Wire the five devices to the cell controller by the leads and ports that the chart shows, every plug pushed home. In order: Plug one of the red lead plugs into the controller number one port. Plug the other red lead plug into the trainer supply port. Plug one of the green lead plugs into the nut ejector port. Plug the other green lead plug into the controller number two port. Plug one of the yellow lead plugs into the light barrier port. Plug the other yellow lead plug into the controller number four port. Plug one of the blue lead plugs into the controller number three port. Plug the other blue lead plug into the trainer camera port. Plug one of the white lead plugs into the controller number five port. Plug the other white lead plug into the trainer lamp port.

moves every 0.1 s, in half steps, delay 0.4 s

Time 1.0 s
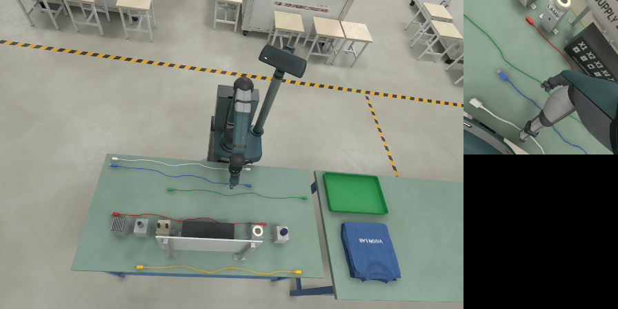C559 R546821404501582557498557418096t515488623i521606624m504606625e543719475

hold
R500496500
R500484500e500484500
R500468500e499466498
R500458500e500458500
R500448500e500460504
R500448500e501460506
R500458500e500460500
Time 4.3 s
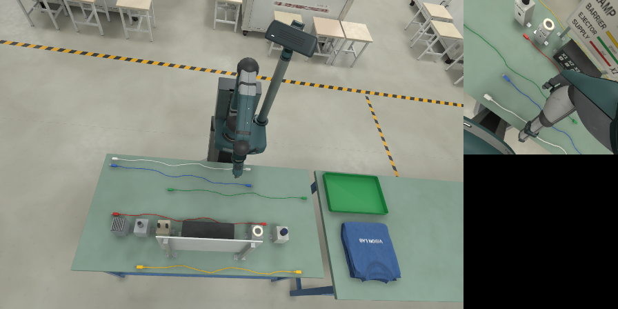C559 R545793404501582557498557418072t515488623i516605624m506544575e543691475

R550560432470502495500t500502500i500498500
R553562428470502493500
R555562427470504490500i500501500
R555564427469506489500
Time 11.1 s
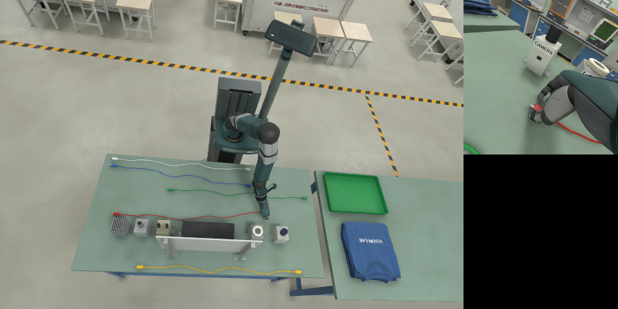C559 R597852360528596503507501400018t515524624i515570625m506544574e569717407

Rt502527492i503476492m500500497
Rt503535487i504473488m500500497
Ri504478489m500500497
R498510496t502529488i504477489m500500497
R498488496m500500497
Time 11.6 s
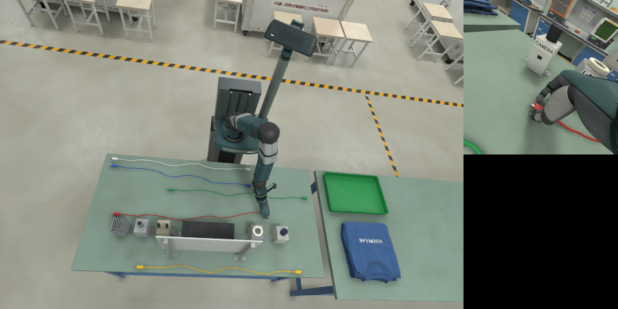C559 R597852361527596503507501400009t516528623i517560623m506544572e569717407

R498462501498498501500t502530487i504475488m500500497
R498442514t503526489i504476489m500500497
R500436527497498499500t503519493i503482493m500500497
R501444533500496500500t503511497i502489496m500500497
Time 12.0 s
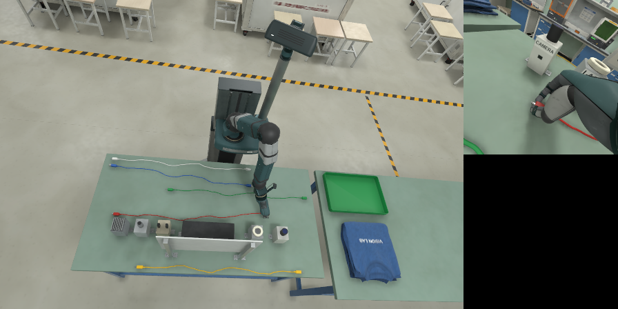C559 R598852361527596503507501400002t516534623i517557623m507544568e569717407

R503456532t503514496i502487495
R502474521500498500500t503517494i500483493m500501498
Rt502511496i500490496
hold
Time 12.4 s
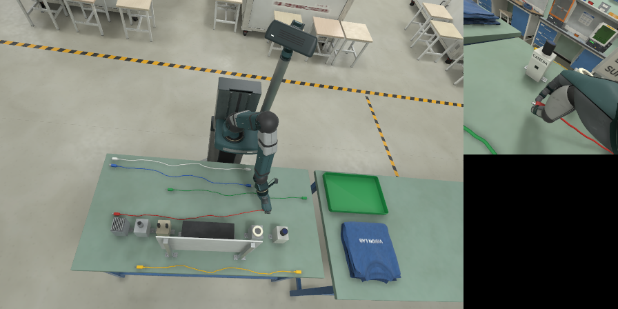C559 R597839365527596502509500400002t515535623i519559624m507544564e565706418

hold
Rt502513496i502488496m500500501
hold
hold
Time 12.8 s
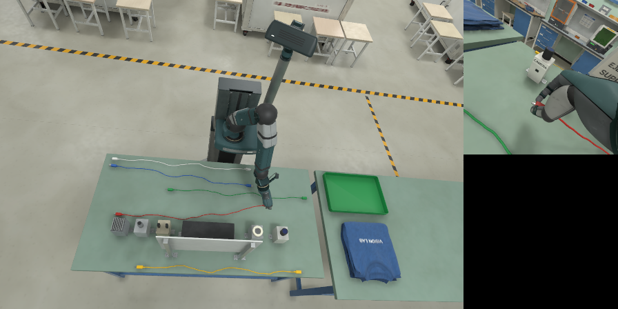C559 R598836368527596503510500401003t516534623i516559624m507545562e563704422

hold
hold
R498500501502502499500
R494494501509510495500
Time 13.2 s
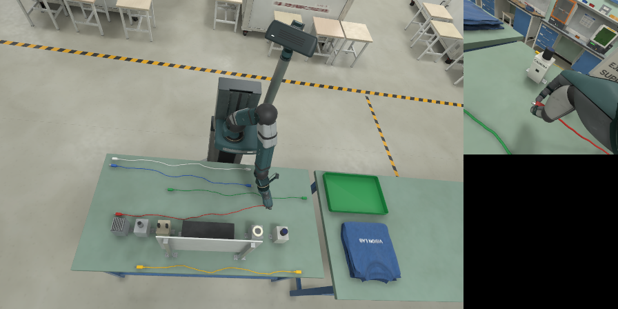C559 R598836368527596503510500401003t516534623i516559624m507545563e563704422

R490488503518522491500
R484484504525532487500
R480480506529540487500
R476480506529544487500
R471480506528546488500t502514496i502486495
R465482507526546489500
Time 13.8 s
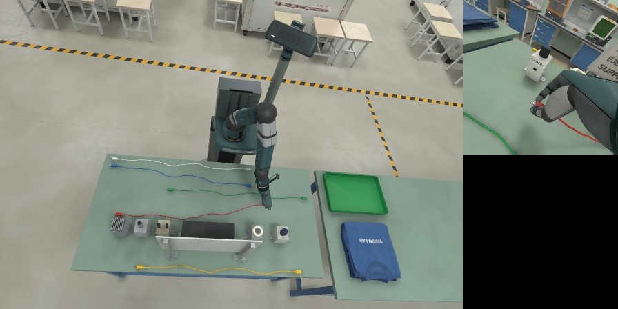C559 R597835369531595507502506400003t516534623i516559624m507545563e562702423

R459486507525546492500t503518494i503482493
R450488508525548492500t503522492i504479491
R443490507523550493500t503525490i504476489
R434492507520550494500t504528488i505474487
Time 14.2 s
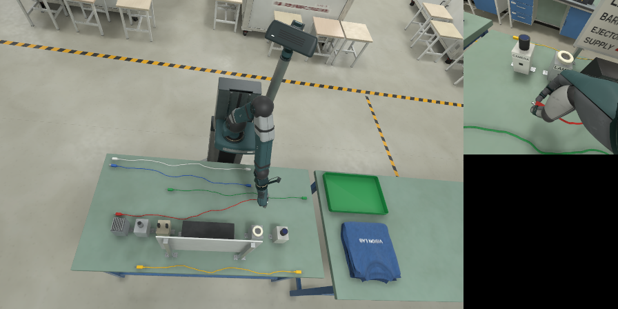C559 R592830370546588515468532411003t516534623i516559624m507545563e557698430

R427496506518550495500t504531485i506471484
R418498506518552495500
R413500506516552496500
R411502505516552496500
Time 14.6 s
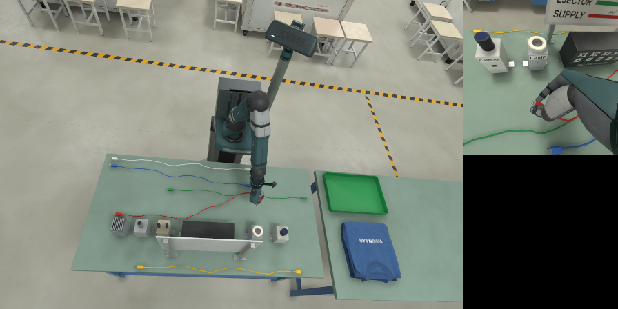C559 R583827372555583511444547431002t516534624i516558624m507545563e553696433

R411508502514552497500
R413526488514550497500
R418546472514548497500
R435560457510538497500
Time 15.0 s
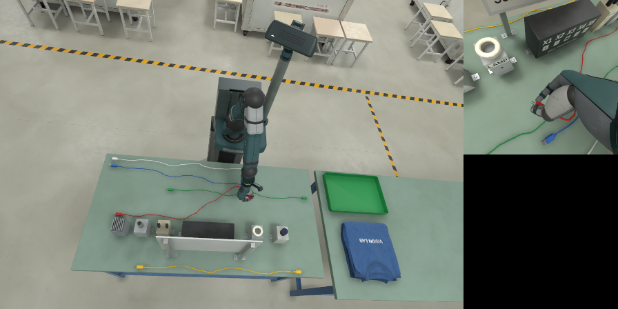C559 R565826373561579497424557469002t516535623i516558624m507545563e546695435

R455562451506524499500
R474548457502512499500
R488530468
R496516479
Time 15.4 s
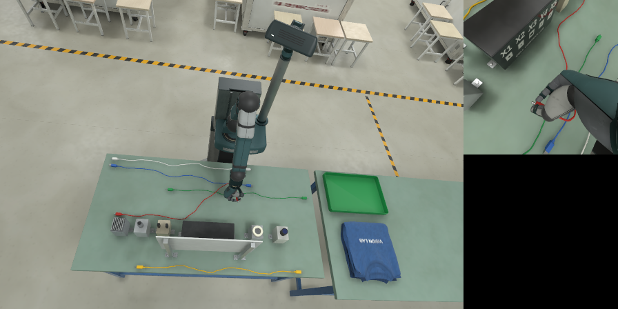C559 R549831370560579484420561502002t516535623i516558624m507545563e542698428

R499508489t503524490i504476489m500500499
R500504496t503516494i503483493
R499502498t502511496i502487495
Ri501487495
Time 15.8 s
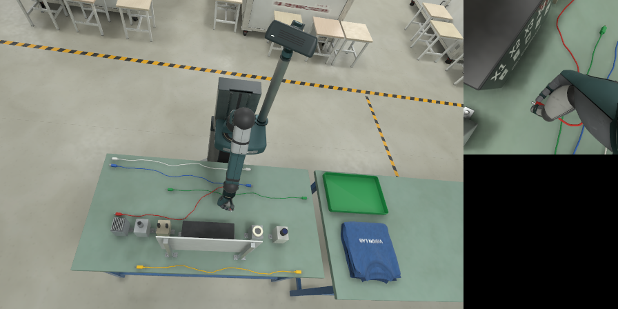C559 R543842361558579479422561513002t516535623i516558624m507545563e539706414

hold
hold
hold
hold
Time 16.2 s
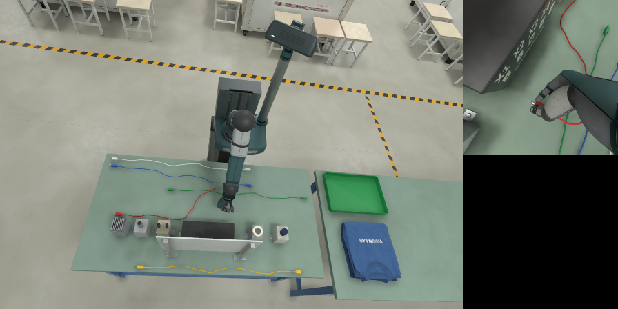C559 R543843359558579479422561512003t516534624i517559624m507545562e539707412

R498500483502500499500
R496498466502502499500
R497500459502502499500
R498500461502502499500
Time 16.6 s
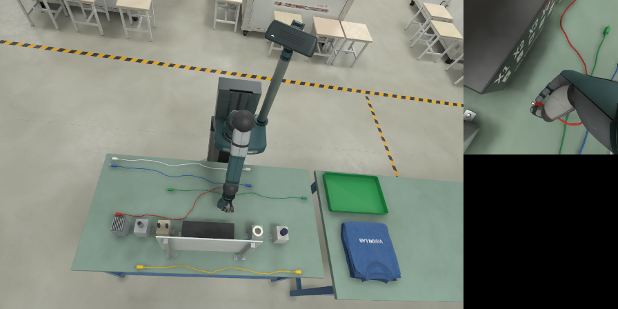C559 R543843359558579479422561512003t516534624i517558624m507545562e539707412

R497498468502502499500
R497500477
R499500485
R500500491
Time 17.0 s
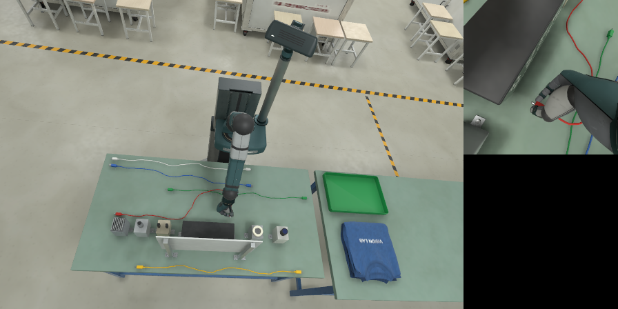C559 R543843352558579480422561514003t516534624i517558624m507545562e539709410

hold
hold
hold
R499500498
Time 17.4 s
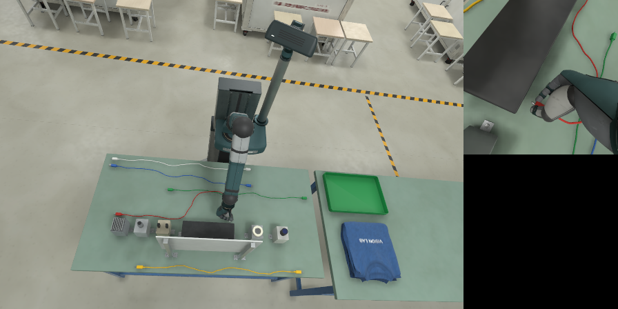C559 R542843347558579480422561515003t516534624i517558624m507545562e539711407

R498500496
R498500492
R499498489
R501498488
R502500490
hold
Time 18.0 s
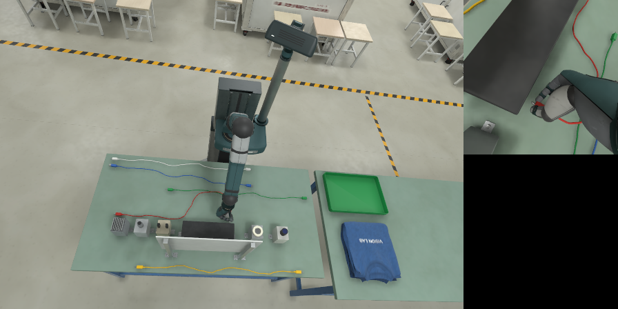C559 R542843347558579480422561515003t516534624i517558624m507545562e539712407

R501498497
hold
hold
hold
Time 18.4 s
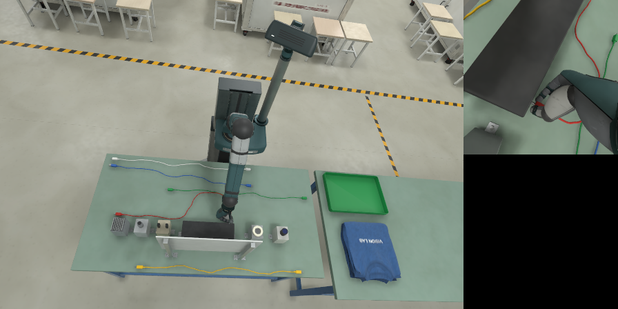C559 R542843344558579480422561515003t516534624i517558624m507545562e539713406

R500500496
R503500492
R503498489
R502498490
R503498492
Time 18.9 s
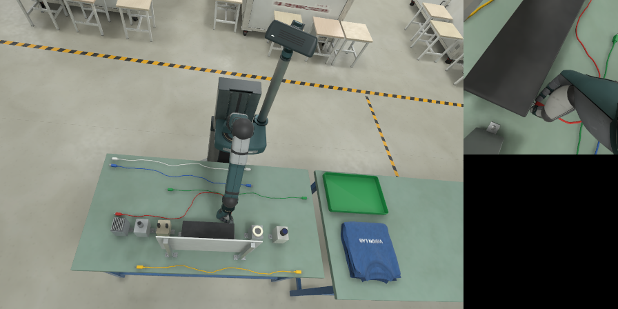C559 R542842344558579480422561515003t516534624i517558624m507545562e539712406

R503498492
R501500493
R496502493t503516495i503484493m500500501
Rt504519493i503480491
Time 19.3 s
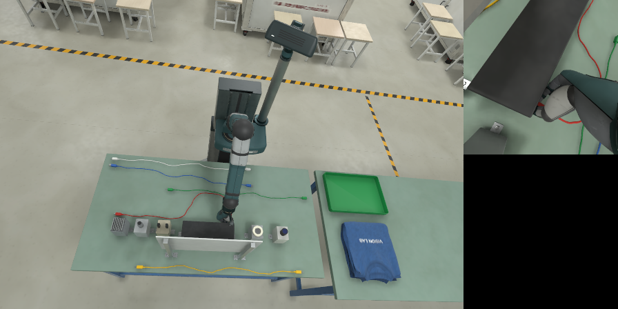C559 R543842342558579480422561515003t516534624i517558624m507545562e539713405

Rt505523491i503478489
Rt507527489i505475488
Rt507530487i505473486
Rt507531486i504471484
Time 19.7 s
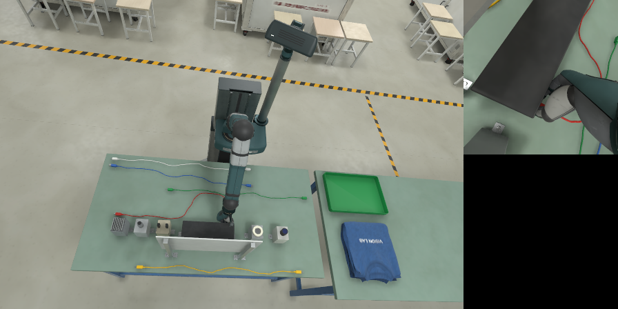C559 R543842341558579480422561515003t514534623i517558624m507545562e539714405

Rt508531486
hold
R502500499
R504502516
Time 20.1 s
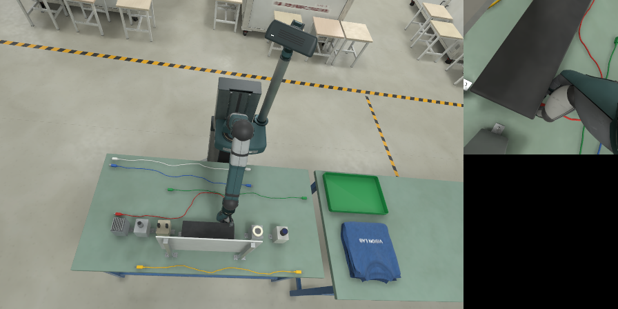C559 R543842341558579480422561515002t514534624i516557624m507545563e539714404

R509506536498498501500
R516508545500496500500t506525489i504477489
R521508545500494500500t504518493i502484493m500501499
R525508541500494500500t503513496i502489496
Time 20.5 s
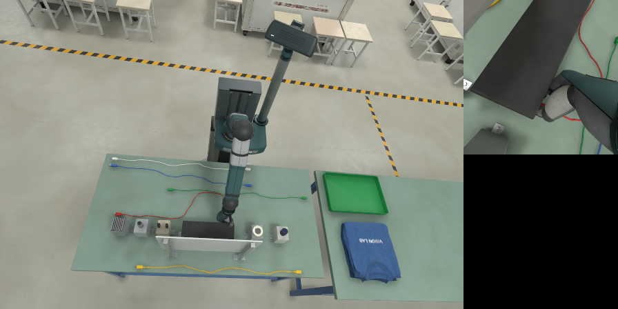C559 R543842341558579480422561515002t514534624i517558624m507545563e539714405

R527508540500494500500t501513496
R529508539500492500500t500513496
R529510539502492499500m500499501
R525508536502492499500
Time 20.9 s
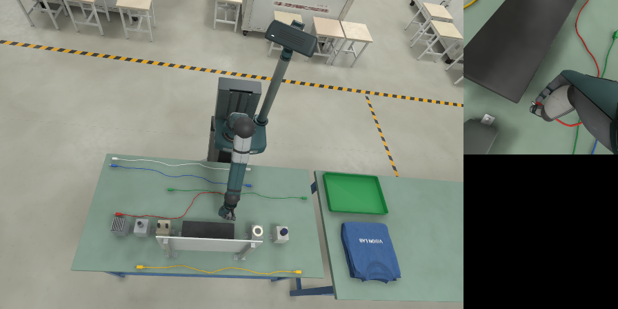C559 R547844351559579481422561512003t518534624i516558624m507545562e541710408

R523506531500494500500
R515504521500496500500
R508502512
hold
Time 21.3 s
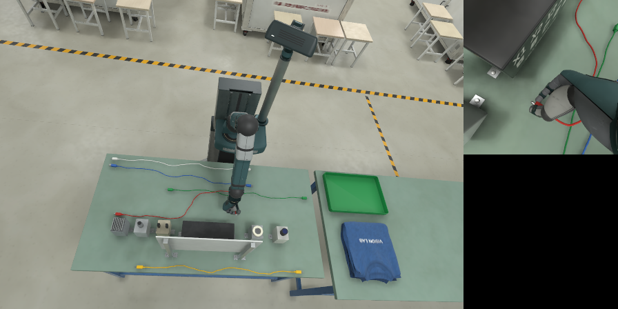C559 R553846360560579485421561508003t518533624i517558624m507545562e544709410

R503500501
hold
R500500500
hold
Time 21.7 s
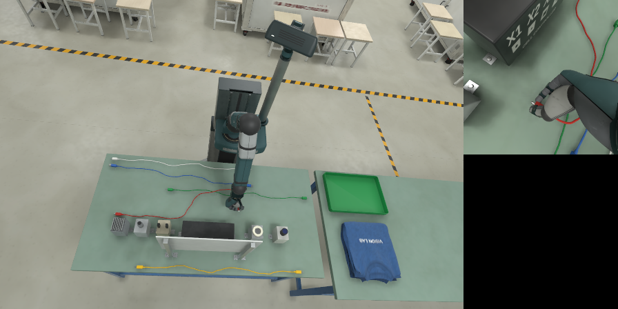C559 R556847364560579486421561506003t518533624i517558624m507545563e546708410

hold
R514498497494480501500
R529496492490460503500
R537496490488450504500
R540496491487446505500
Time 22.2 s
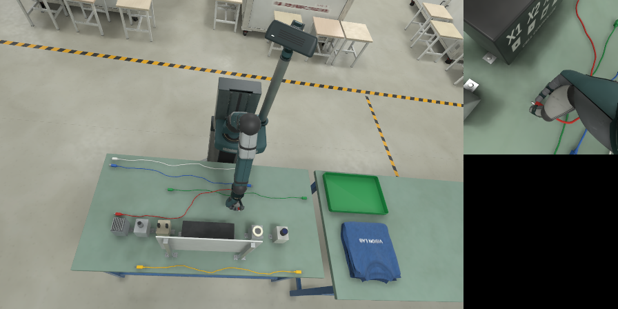C559 R556847364560579486421561506003t518533624i517558624m507545563e546708411

R540494491485446505500
R543494492485448505500
R543494492486448507500t499513495i501488495
R543494492486446507500
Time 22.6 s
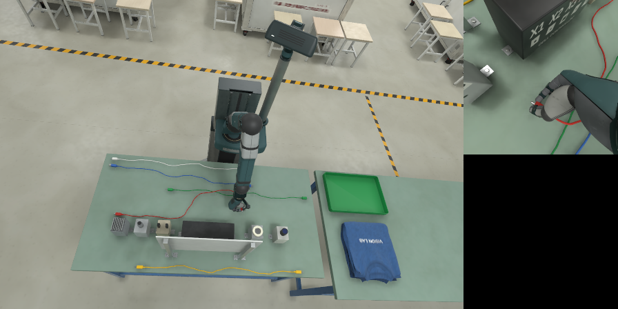C559 R561846363561579497421559483003t518533624i517558624m507545563e548708411

R545494491484446508500
R546494492485448510500
R544494493485450510500
R542496494485454510500
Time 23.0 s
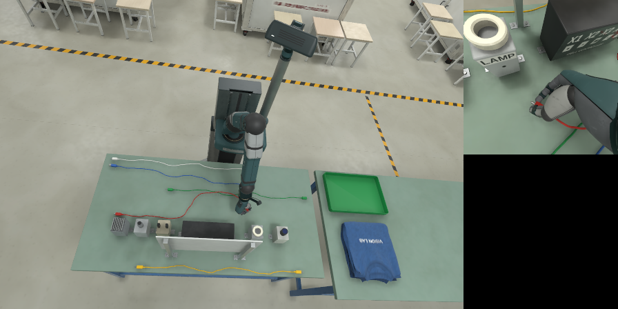C559 R570845361555583512434552446003t517533624i517558624m507545563e552708411

R532510497488466508500
R521524498493478504500
R513532498496490502500t501513496
R506530499
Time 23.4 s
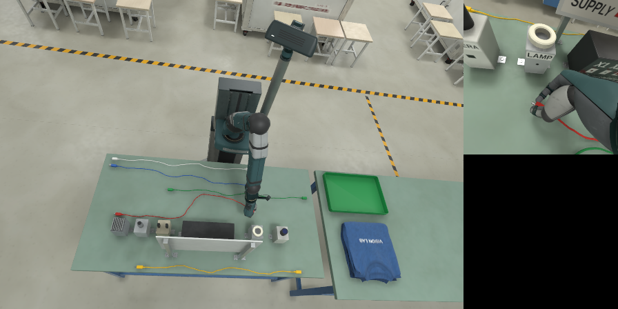C559 R579844360540589522462538416003t516533624i516558624m507545563e557709412

R501518502
hold
hold
R500500500
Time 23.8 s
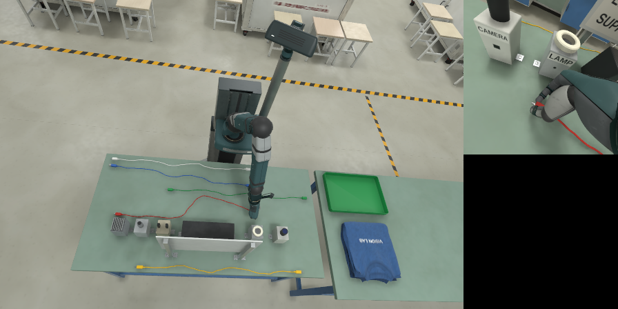C559 R583850359533591524473533409003t516533624i516558624m507545563e560713408

Rt501510497i502491497
Rt500503499i500497499
Rt500499500i500501500
Rt500497500i500503500
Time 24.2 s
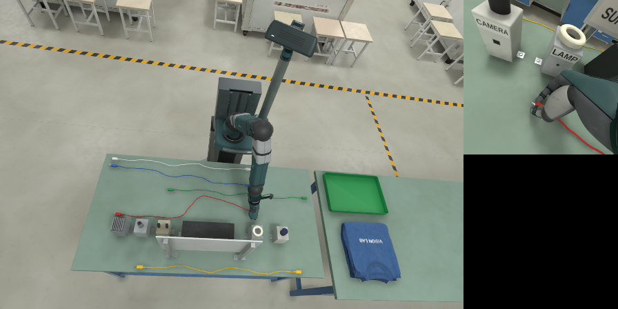C559 R583851359534591523473533410003t516533624i516558624m507545563e560713407

Rt500495500i500505500
Rt500493500i500508501m500499505
Ri499507501m500499504
Rt499497500m500498508
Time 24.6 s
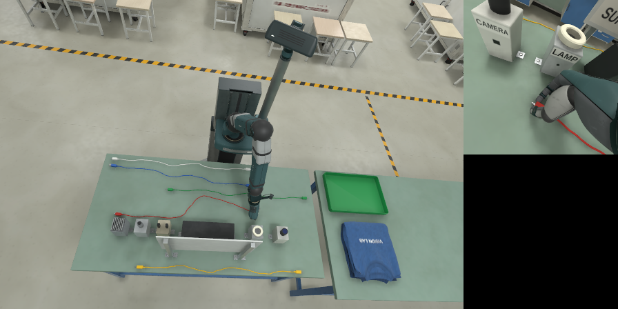C559 R583851359534591523473533410006t516531624i516560624m507545563e560713407

Ri499505501m499500506
Ri499505501m500500503
Ri499506502m500500502
Rt500500501i499506502m500500502
